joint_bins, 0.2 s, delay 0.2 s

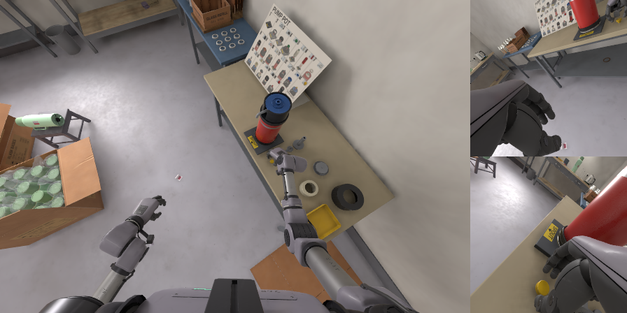R joints 12 0 68 23 -50 -39, 523 -214 32, 0 0 -100, 87 49 0, 36, tips 15 21 124, 23 73 125, 5 72 125, -11 40 66, -27 38 59. L joints -53 35 131 7 -38 22, 230 340 173, 0 0 -100, -99 15 0, 26, tips 15 -26 124, 22 -67 125, 5 -68 125, -11 -40 66, -27 -38 60. Torso joints 558. Base. Camera 215 1 924, 35 1 -94, 2 -100 0

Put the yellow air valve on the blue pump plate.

128 128 128 127 128 128 96 128 128 128 128 128 128 128 128 128 128 128 128 128 128 128 128 128 128 128 128 128 70 128 128 128 128 128 128 128 128 128 128 128 128 128 128 128 128 128 128 128
